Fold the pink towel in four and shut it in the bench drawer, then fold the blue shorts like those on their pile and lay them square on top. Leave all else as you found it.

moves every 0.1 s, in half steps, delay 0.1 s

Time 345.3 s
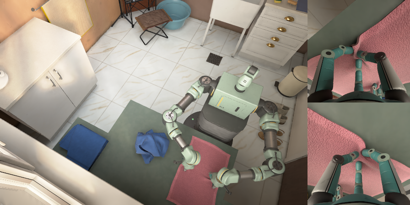C561 R557844315500600500548500588019t500492647i515510647m476514647e527784379 L602845289500600500452500412008t500500640i516490641m485491641e671782301

Ri498498499 Lt500484490i479514487
Rt500512492i484490491m516490493 Lt500484490
Rt500521485i472483480m529483483 Lt500482488i477515485m522514485
Rt500528478i465479470m536479474
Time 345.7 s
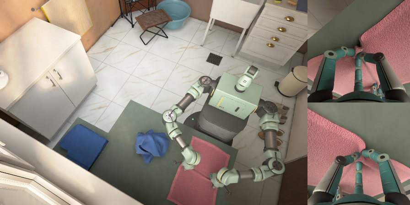C561 R557844315500600500548500588014t500497647i513509647m478513647e527784379 L602845289500600500452500412008t500499641i515489642m486491641e671782301

Rt500526480m528484479 Lt500481487i477516484m523515484
Lt500481487i476516483
Lm524515483
Lt500480486i475517482m524516482
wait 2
Lt500479485m525517481
hold
R500494503 L503494503i474518481
R500486503 L503486503
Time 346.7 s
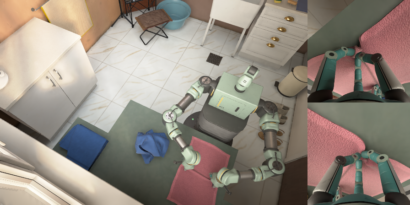C561 R557844315500600500548500588006t500498645i511509646m486509643e527785379 L601845289500600500452500412010t500498642i515488643m487490643e671782301

R500478503 L503478503
R500470503 L503470500t500479484
R500464503 L503466500
R501462502 L503462500i474519480
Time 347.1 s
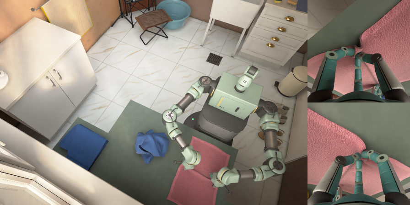C561 R557842315500600500548500588006t500498645i511509646m486509643e527783379 L601842289500600500452500412010t500498642i515488643m487490643e671780301

R500460500 L501460502
R501458502 L501458502
R500458503 L501458502
R500458503 L501458502
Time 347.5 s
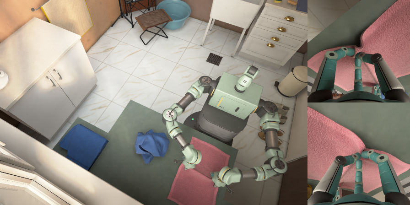C561 R557836315500600500548500588006t500498645i511509646m486509643e527778379 L602836289500600500453500412010t500498642i515488643m487490643e671776301

R500460503 L501460502
R500464503 L501464502
R501468502 L503468500
R501474502 L503474500
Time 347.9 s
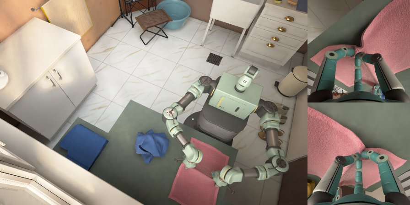C561 R557830315500600500548500588006t500498645i511509646m486509643e527775379 L601831289500600500452500412010t500498642i515488643m487490643e671773302

R501482502 L503482500
hold
hold
hold
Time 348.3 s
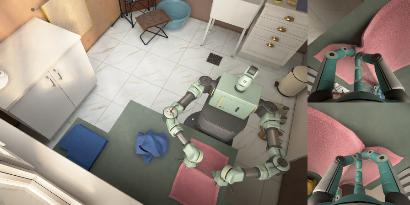C561 R557827315500600500547500588006t500498645i511509646m486509643e527773379 L602828289500600500452500412010t500498642i515488643m487490643e671771302

hold
R498490501 L501490502
R498480501 L501480502
R499470498 L500472500
R499466498 L500466500
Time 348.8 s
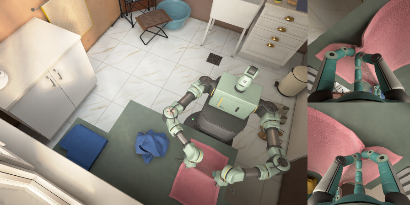C561 R557825315500600500548500588006t500498645i511509646m486509643e528772379 L601826289500600500452500412010t500498642i515488643m487490643e671769302

R497460497 L500460497
R496456495 L499454496
R496450495 L499450496
R496446495 L497448497
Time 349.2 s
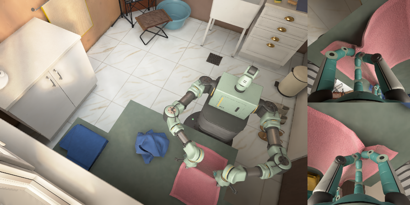C561 R557820314500600500548500588006t500498645i511509646m486509643e528768378 L601820288500600500452500412010t500498642i515488643m487490643e670766303

R496444495 L497444497
R496442495 L497442497
R498440494 L499438496
R498436494 L499438496
